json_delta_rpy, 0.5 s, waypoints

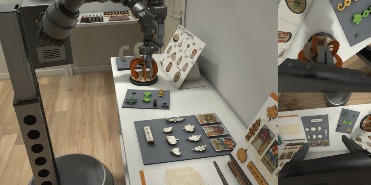R 453 -358 442, 0 0 -100, 0 100 0, 110. L 576 81 127, 0 0 -100, -94 -35 0, 3. Base. Camera 81 -1386 783, 25 84 -48, 96 -29 -2

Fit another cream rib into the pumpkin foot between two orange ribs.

{"right": {"position": {"x": 0.1, "y": -0.1, "z": -0.1}}, "left": {"position": {"x": -0.2, "y": 0.3, "z": 4.5}, "grip": 0.16}}
